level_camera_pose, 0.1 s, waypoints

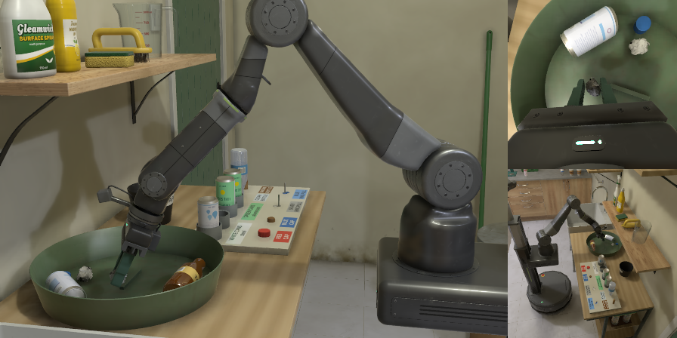R -276 485 1071, -43 90 -9, -20 0 98, 29. Base. Camera 538, 0 24 97, 100 1 0
R431621518457590491480500598029 B500500500

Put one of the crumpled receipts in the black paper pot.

R431613526457590491480500598026 B501500500
